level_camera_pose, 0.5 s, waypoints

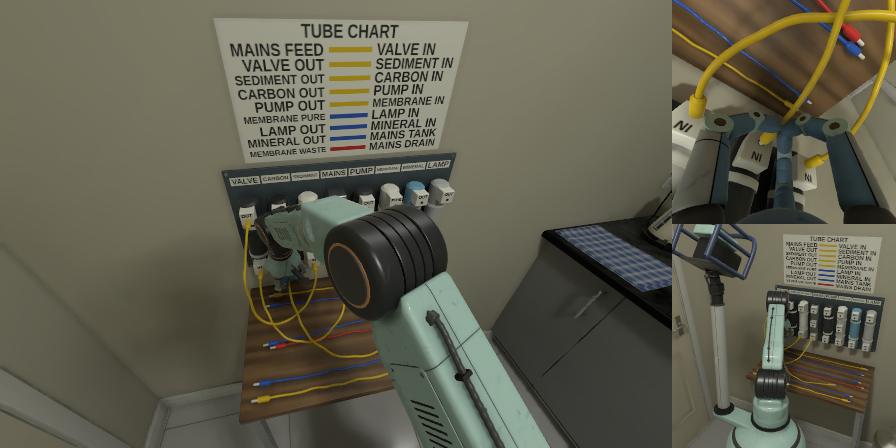R -148 581 512, -5 97 23, -96 1 -27, 1, tips 0 -13 133, 2 3 134, -7 5 133. Base. Head -8 36. Camera 1547, 0 59 81, 100 0 0
R463645378495597523404501473001t500500500i500500500m500500500 B500500500 E500500

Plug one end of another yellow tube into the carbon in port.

R462645383495597523404501473026t500525477i471481460m527484465
